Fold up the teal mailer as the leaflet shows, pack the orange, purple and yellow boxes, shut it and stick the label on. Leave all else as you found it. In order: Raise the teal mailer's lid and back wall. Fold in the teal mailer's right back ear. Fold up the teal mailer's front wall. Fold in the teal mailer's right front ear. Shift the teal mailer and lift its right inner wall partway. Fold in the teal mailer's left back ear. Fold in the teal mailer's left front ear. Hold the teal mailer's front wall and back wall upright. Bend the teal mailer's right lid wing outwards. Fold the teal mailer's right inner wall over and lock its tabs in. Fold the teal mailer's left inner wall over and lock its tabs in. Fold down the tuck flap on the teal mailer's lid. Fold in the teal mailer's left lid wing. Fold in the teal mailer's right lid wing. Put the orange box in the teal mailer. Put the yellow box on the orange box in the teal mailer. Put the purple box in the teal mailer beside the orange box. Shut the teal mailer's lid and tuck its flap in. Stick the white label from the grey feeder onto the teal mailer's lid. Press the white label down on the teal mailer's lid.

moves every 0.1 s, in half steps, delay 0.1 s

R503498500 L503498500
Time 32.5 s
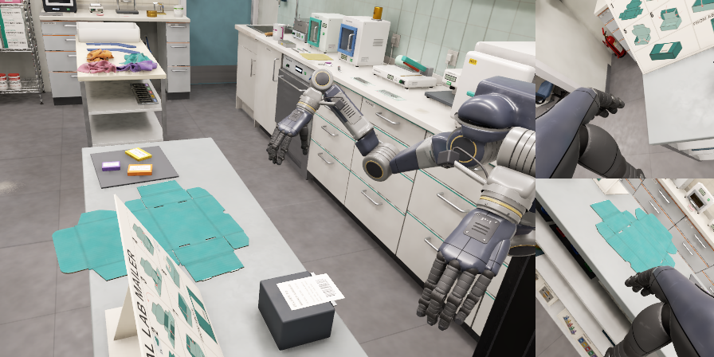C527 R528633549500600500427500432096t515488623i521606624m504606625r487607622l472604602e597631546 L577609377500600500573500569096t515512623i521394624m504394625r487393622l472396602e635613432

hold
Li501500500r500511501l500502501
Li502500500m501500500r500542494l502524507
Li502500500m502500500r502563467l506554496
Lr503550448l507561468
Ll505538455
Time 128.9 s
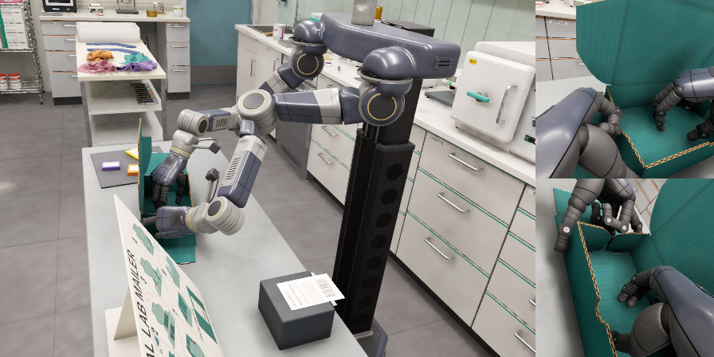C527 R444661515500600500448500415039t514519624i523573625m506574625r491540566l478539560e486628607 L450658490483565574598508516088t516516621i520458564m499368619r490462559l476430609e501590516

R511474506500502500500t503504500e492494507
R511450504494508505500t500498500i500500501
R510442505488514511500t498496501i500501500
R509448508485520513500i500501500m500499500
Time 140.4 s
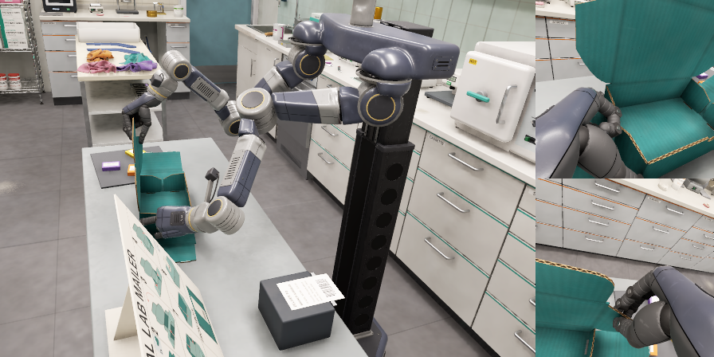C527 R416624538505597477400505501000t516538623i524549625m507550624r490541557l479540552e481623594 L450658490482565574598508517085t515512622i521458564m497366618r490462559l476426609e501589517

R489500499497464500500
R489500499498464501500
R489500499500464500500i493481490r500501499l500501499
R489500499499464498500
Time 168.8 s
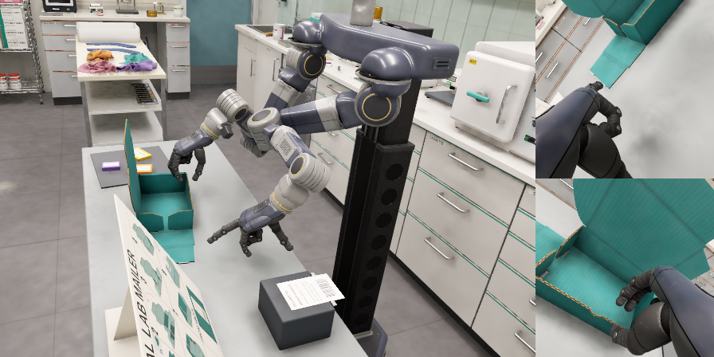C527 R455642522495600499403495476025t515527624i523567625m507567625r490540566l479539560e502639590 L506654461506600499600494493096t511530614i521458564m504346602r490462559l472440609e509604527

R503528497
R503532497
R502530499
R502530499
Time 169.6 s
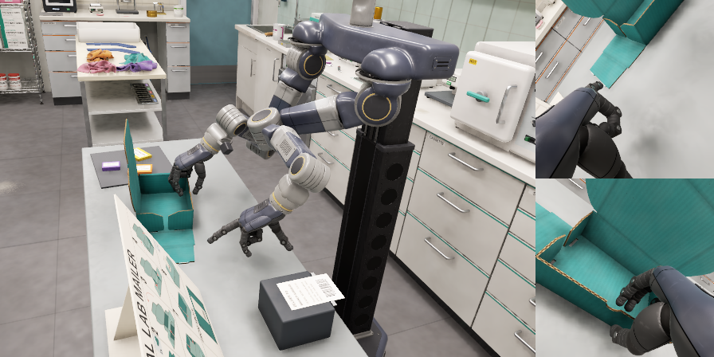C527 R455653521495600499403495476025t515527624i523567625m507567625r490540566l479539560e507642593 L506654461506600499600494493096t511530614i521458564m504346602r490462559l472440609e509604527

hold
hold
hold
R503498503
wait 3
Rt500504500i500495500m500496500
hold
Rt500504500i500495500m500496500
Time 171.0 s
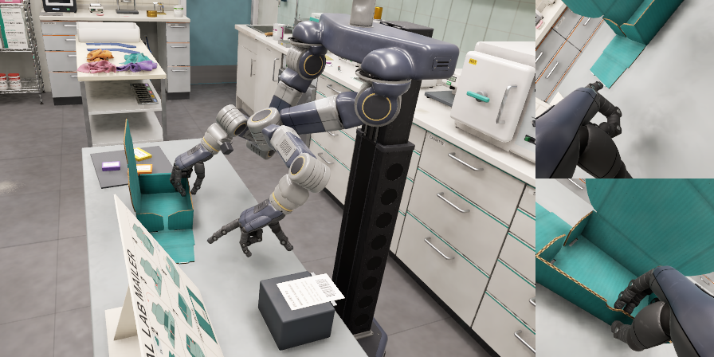C527 R455653522495600499403495476012t515532624i523559626m507561625r490540566l479539560e507642593 L506654461506600499600494493096t511530614i521458564m504346602r490462559l472440609e509604527

R501498502t500504500i500494500m500496500
Rt500504500i500494499m500496500
Rt500504500m500495500
Rt500499500i500499500m500495500
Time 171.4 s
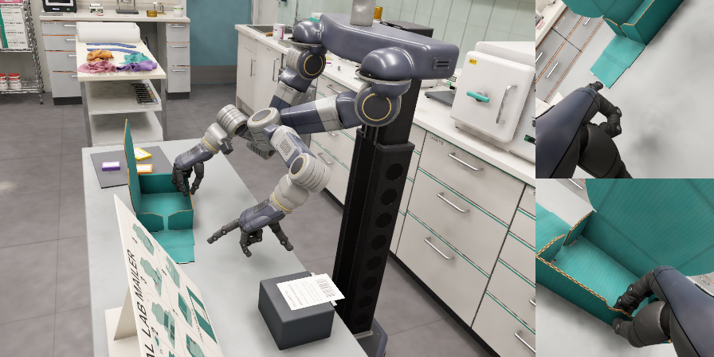C527 R455653522495600499403495476003t515536624i524553626m507556625r490540566l479539560e507642593 L506654461506600499600494493096t511530614i521458564m504346602r490462559l472440609e509604527

Rt500507498i499496499m499498499
Rt502522491i497489495m499493495r500500497l500500498
Rt504535482i495483491m498487491
Rt505537479i494481490m499485490r500500497l501500497
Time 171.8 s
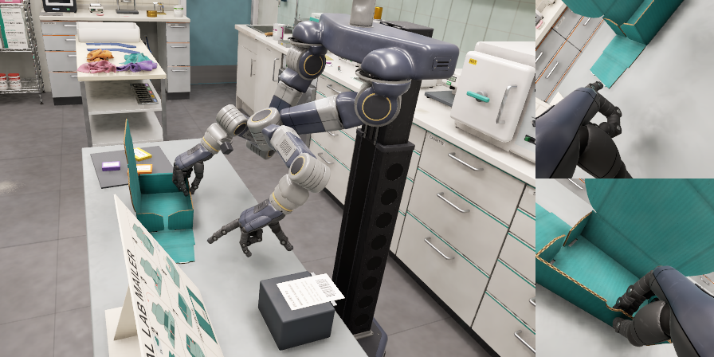C527 R455653522495600499403495476000t515538624i524551626m506552624r490540566l479539559e507642593 L506654461506600499600494493096t511530614i521458564m504346602r490462559l472440609e509604527

Ri494480490m497485491r500500497
Rt505536480r500500497l501500498
Rm498484491r500500497l500500498
Rr500500497l500500498
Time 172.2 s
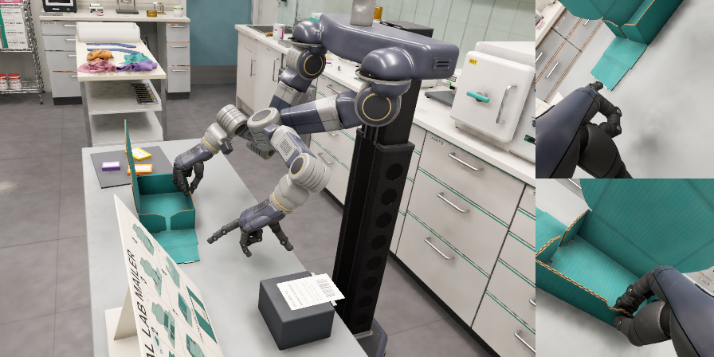C527 R455653522495600499403495476000t515540623i523551625m506552624r490540561l479539556e507642593 L506654461506600499600494493096t511530614i521458564m504346602r490462559l472440609e509604527

R497492500502500493500 L512504514501494502500
R490480498505500482500r500501497l500501498 L529514536501484502500
R483470496506500476500 L542522551500476500500e524484564
R483468496506500473500 L547524554500474500500e525478568
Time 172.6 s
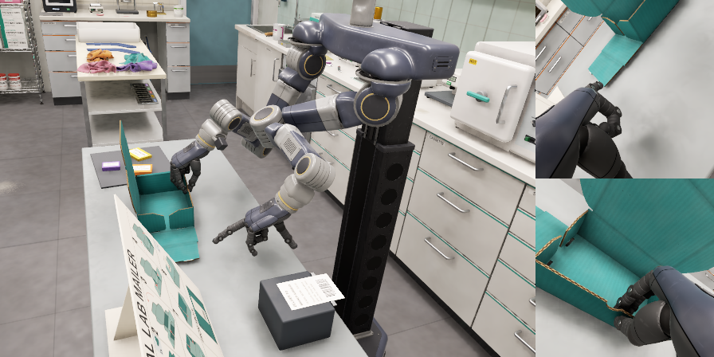C527 R453650521504600502403504476000t515540623i523551625m507552624r490541558l479540553e503639590 L510656466505600500600495501096t511530614i521458564m504346602r490462559l472440609e511604532

R480470496509498474500r500501498l500501498 L537518542500480500500e521480551
R476470494509494474500 L519508518e510490526
R475472493509490474500 L500510503e502498506
R475474493509490474500r499502499 L483522496e500500503
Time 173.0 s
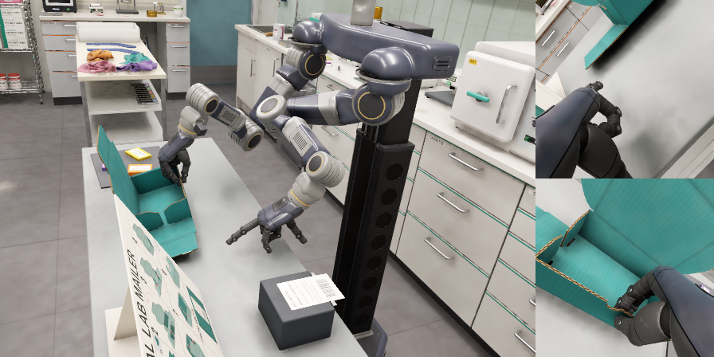C527 R449644520524597508407525474000t515540623i523551625m506552624r490542556l478541551e492631583 L515659473505600501599495513096t511530614i521458564m504346602r490462559l472440609e515600542

R473476494510488475500 L476528497
R475478495508482479500 L477526498
R485484498505484485500 L477518498
R494492500 L470508497
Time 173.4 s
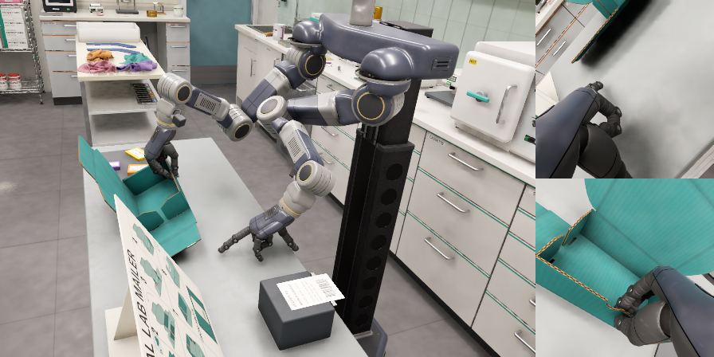C527 R444639519539590518416543466000t515540623i523551625m506552624r490543556l478541551e483620577 L510665472505600501599495513096t511530614i521458564m504346602r490462559l472440609e515601543

L465500496
L462500496t500501500l500502500
L462500496t501500500l501503500e493484501
L464500495l501504499
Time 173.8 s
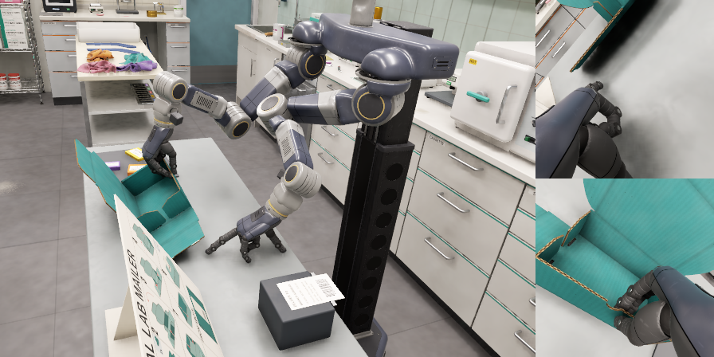C527 R443638519540590519417544465000t515540623i523551625m506552624r490543556l478541551e482618576 L502666471505600501599495513096t512528615i521458564m504346602r490462559l472442609e515600543

R508506503498500507500 L470498497
R518518508492500518500 L487496498t498500500
R526526512487500527500 L497492500498500504500l500501500
R529530515487500530500e542560548 L500490500t499500500
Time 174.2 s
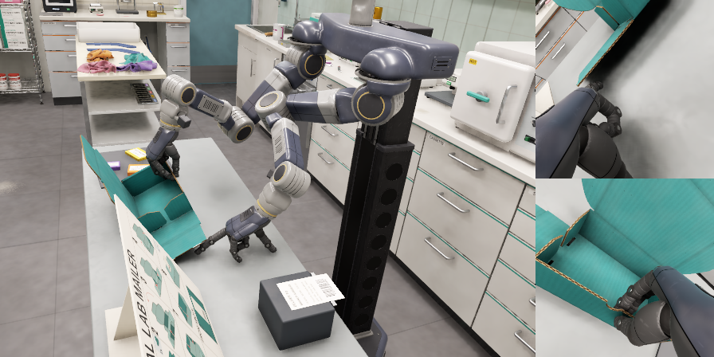C527 R445641520532594515414535464000t515540623i523551625m506552624r490543556l478541551e485622579 L497665470505600501599495513096t511529615i521458564m504346602r490462559l473445608e514597543

R529530515485500529500 L500492500
R527530513487500527500 L500494500500500503500
R525530510488500526500 L500492500m501501500
R522528510489500523500 L500492500500500503500
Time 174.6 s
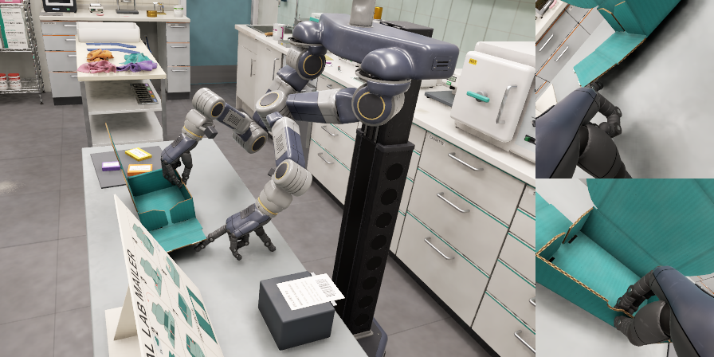C527 R450648523510599505408511461000t515540623i523551625m506552624r490543556l478541551e496635589 L497664470503600500599497513096t511529615i521458564m504347602r490462559l473446609e514597543

R518522508490498519500 L498494501
R514518507495498515500t506536480i495479489m498485491 Lm500498498
R508512503498500510500
Lm499499500
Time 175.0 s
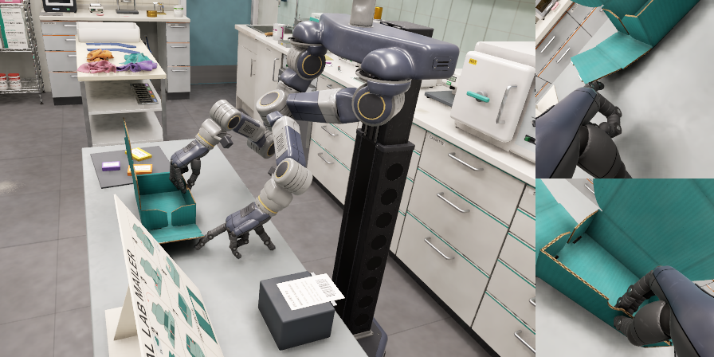C527 R453652524496600498408496461000t515540624i523551625m507551624r490543556l478541551e508642596 L496663470502600500599498513096t511529615i521458564m505347602r490462559l473446608e514597543

R503504500 L502498499m499500501
hold
hold
L493484498499510498500m500498498
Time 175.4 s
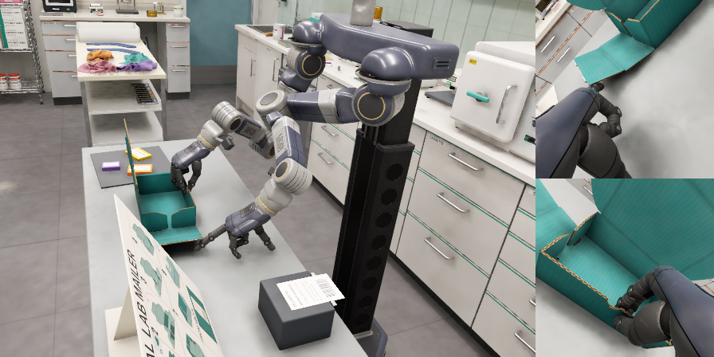C527 R453653524495600498408495461000t515540624i523551625m507551624r490543556l478541551e509643596 L496663470502600500599498513096t511529615i521458564m504348604r490462559l473446608e514597543

L486468496500520497500m500496494
L483464496500524497500m502495493e483494475
L483466493500526497500m503495493e482494473
L483468493500526497500m504495493e483498472
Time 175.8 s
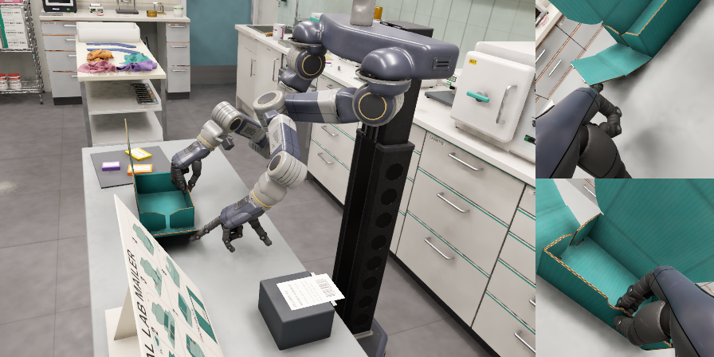C527 R453653524495600498408495461000t515540624i523552626m507551624r490543556l478541551e509643596 L493657469505600500600495498096t511529615i521458564m504346602r490462559l473446608e512596540

L488472495500524500500m503495493e486500475
Ri495478488m498487492 L493482498500516500500m501495493
Lm499495493
Lm496495493
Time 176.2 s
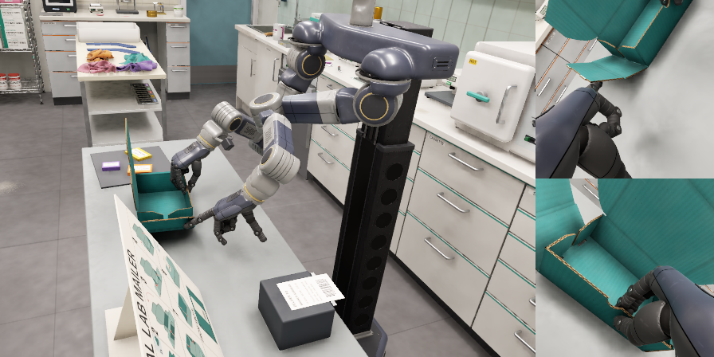C527 R453653524495600498408495461000t516540624i523552626m506551624r490543556l478541551e509643596 L490652468506600499599494484096t511529615i521458564m506342596r490462559l473446608e509596535

Lm495497494
Lm495498496
Lm498499497
Lm502498497
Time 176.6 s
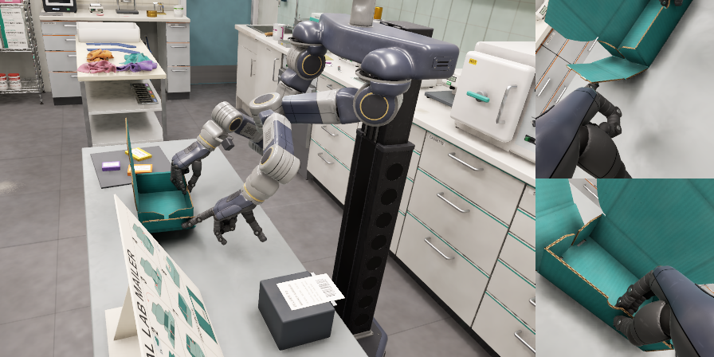C527 R453653524495600498408495461000t515540624i523552625m506551624r490543556l478541551e509643596 L490652468506600499599494484096t511529615i521458564m500341594r490462559l473446608e509596535

L497494500501504502500m507498497
L486484499501518502500m510498497
L475476498498530501500m510500499
L472474498498534501500m507501501
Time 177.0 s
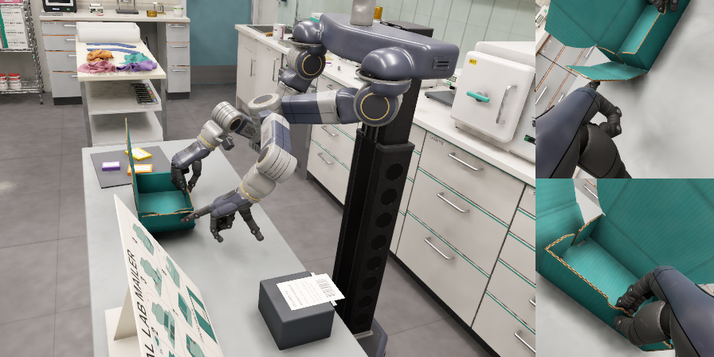C527 R453653524495600498408495461000t515539624i523552625m506551624r490543556l478541551e509643596 L488650468505600499597495475096t511529615i521458564m507340593r490462559l473446608e508596533

L472476498500534500500m502504505e485492471
L473480500500534500500m495508510
L477488501500528500500m489508510
L489496502500514500500m487510510
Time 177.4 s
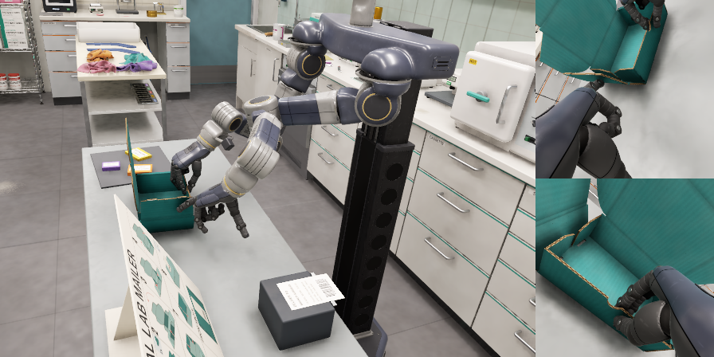C527 R453653524495600498408495461000t515539624i523552625m506551624r490543556l478541551e509643596 L482645467505600497587495452096t511529615i521458564m506347602r490462559l473446608e506595528

L498498501m490507505
Lm497500499
Lm507491490
Rt504536480m499488493 Lm513487486
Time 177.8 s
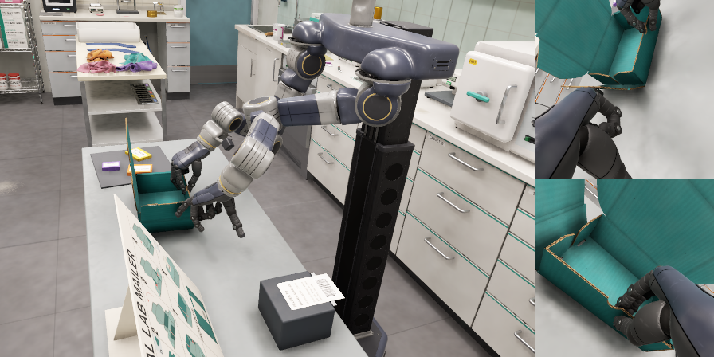C527 R453653524495600498408495461000t515539624i523552625m506551624r490543556l478541551e509643596 L481645467505600497586494449096t511529615i521458564m495354608r490462559l473446608e505595526

L498498501t504478510i499505514m510517512r500497508l506511490
L488494505501502504500t504471510i500496544m505558523l509520467
L479490510502502509500i503466559r500498506l504512453
Rm503489494 L475490511502500511500
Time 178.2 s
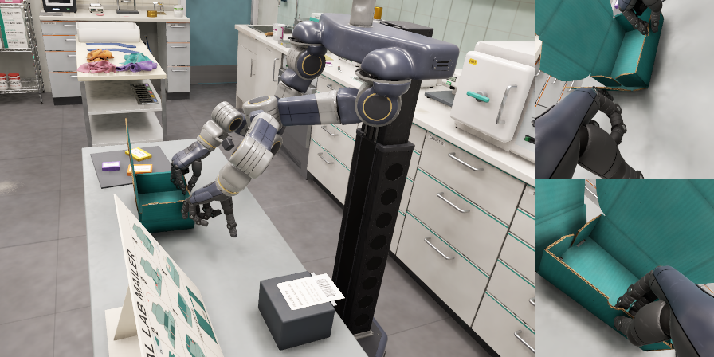C527 R453653524495600498408495461000t515539624i523552625m502550624r490543556l478541551e509643596 L479645468503600498586497448067t514507624i520462596m506387624r490460565l481464585e505595526

L474490512502500511500t501490500m500511500
L476488513502500511500t500489500m500512500
L475488511502500511500t500489500m500512500
L475490511502500511500t500489500m500512500e497484503
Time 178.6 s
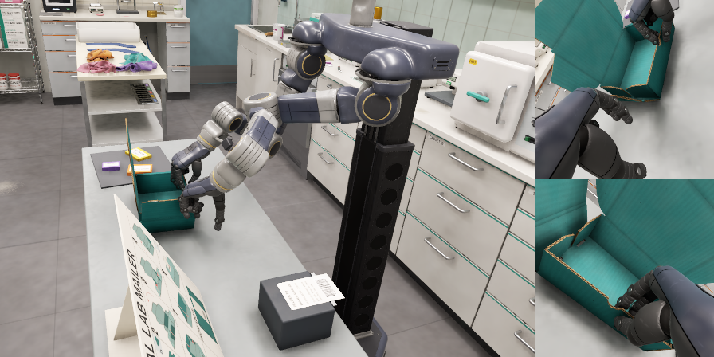C527 R453653524495600498408495461000t515539624i523552625m502550624r490543556l478541551e509643596 L472642471494600500586505449058t515493625i524427626m506413625r490460566l479461560e505593528

L475490511504500510500t500489500m500511500
Ri494477488 L475490511504500510500t500496499i500503499m500502499
L475490511502498511500t501484497i499509498m500508498r500500498l500500498
Rt504535480 L475488511502498511500t502471492i498515496m500514496r500500497
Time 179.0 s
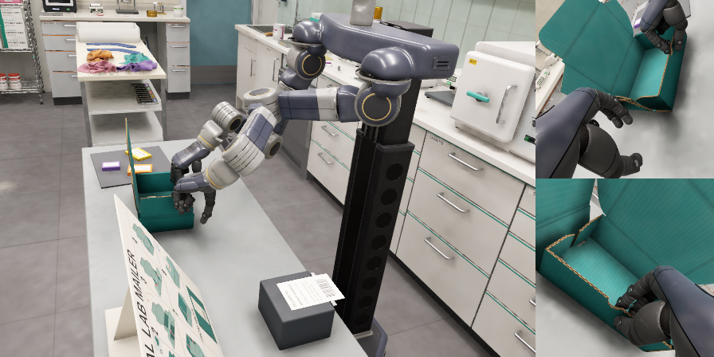C527 R453653524495600498408495461000t515539624i523552626m502550624r490543556l478541551e509643596 L466640473486599502585513449041t515482624i524429625m506423625r490460566l479461559e505590529

L476488513501502510500t503468490i498514496m499516495r500500497l501500497
L478490517502506509500t499510503i501489502m500497502r500500502l500500502
L479490524501512507500t498522506i502481504r500500502l500500502
L481492536501522504500i503480504
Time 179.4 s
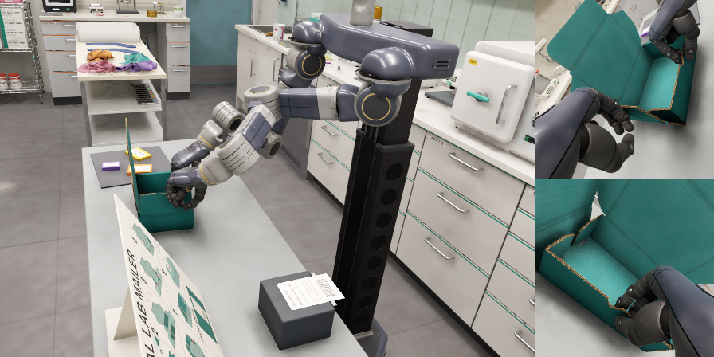C527 R453653524495600498408495461000t515539624i524552626m502550624r490543556l478541551e509643596 L460638476479598504582520447016t516465622i523435624m506432623r490460565l479461558e505589530

L483496544501530502500i502488501r500500501e500496503
Rt503535481i493476487m503488493 L484502546500534500500e499498498
L483508541500534500500i500497499e498504491
L482514534500536500500i500499500
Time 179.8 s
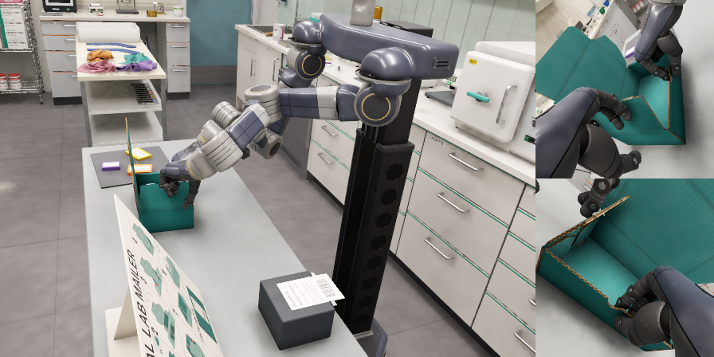C527 R453653524495600498408495461000t515539624i524551626m503550624r490543556l478541551e509643596 L456638486480598509568520430040t515480624i524422626m506427625r490460566l479461559e505589531

Rm501489494 L481522527500538500500i501498500
L483528523501538502500i501498500
L486530517501532502500
L494520511500518500500i501498500
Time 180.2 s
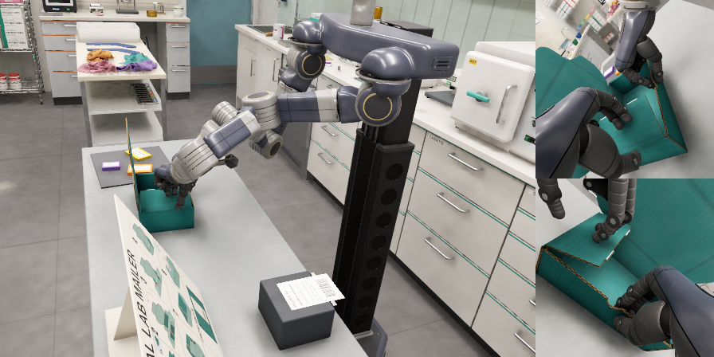C527 R453653524495600498408495461000t515539624i524551626m505550624r490543556l478541551e509643596 L452643491483597514546521414039t515480624i524424625m506427625r490460566l479461559e504592526

Li500499501
Li500500501
Li500501501
hold
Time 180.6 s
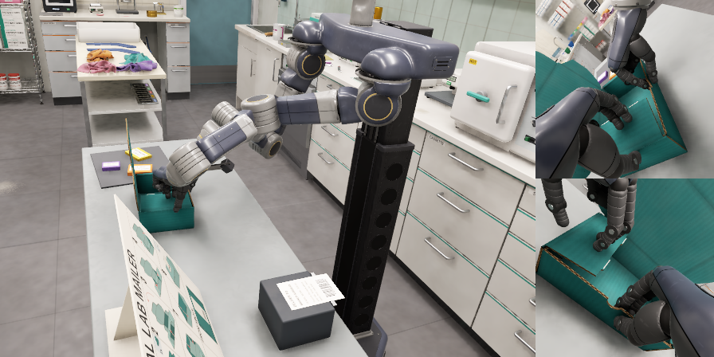C527 R453653524495600498408495461000t515539624i524551626m505550624r490543556l478541551e509643596 L451645492484597515541521411039t515480624i524424626m506427625r490460566l479461559e504593524

L500506500493504498500i500501500
L501518502485514495500i500501500
Rt502535480i493475486m500490494 L501526502478514493500i499502499
L501530502475508495500e510514518
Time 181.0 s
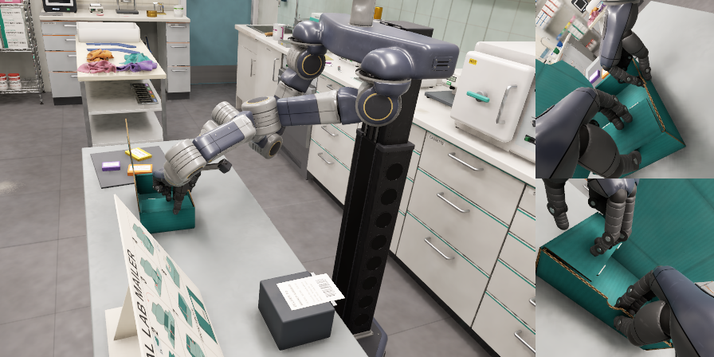C527 R453653524495600498408495461000t515539624i524551626m505551624r490543556l478541551e509643596 L451647492487599509536513408039t515480624i524424626m506427625r490460566l479461559e504595524

L503530503477504498500i499503499
Rt502535481m502488493 L504530502479500500500i500502500
L503528500484500500500i500501500
Rm501489494 L503524497492500499500
